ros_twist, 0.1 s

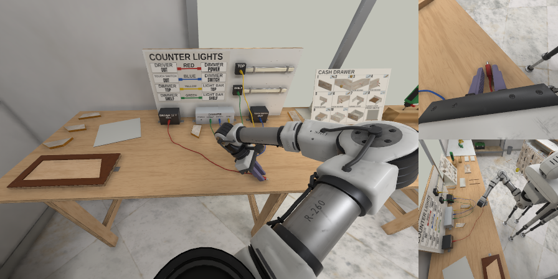R 594 -235 17, -33 -63 -70, -88 47 0, 20. Base. Head -4 41. Camera 254 -6 511, 75 -5 -66, -7 -100 0

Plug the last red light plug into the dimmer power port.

twist: {linear: {x: 0.002, y: -0.003, z: -0.013}, angular: {x: 0.00, y: 0.00, z: 0.00}}
gripper: {position: 0.020}
cmd_vel: {linear: {x: 0.000, y: 0.000}, angular: {z: 0.00}}
head: {pan: 0.00, tilt: 0.00}
